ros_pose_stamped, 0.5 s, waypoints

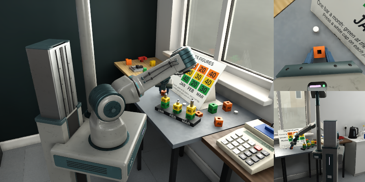R 196 662 782, -2 47 -88, 100 0 -2, 35. Base. Camera 342 -651 1414, -22 87 -43, 97 25 0
pose: {position: {x: 0.1958, y: 0.6622, z: 0.7822}, orientation: {x: -0.687, y: -0.686, z: -0.164, w: 0.176}}
gripper: {position: 0.0354}
base: {forward: 0.0000, left: 0.0000, turn_left: 0.000}

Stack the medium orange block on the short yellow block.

pose: {position: {x: 0.1960, y: 0.6541, z: 0.7958}, orientation: {x: -0.686, y: -0.687, z: -0.163, w: 0.176}}
gripper: {position: 0.0000}
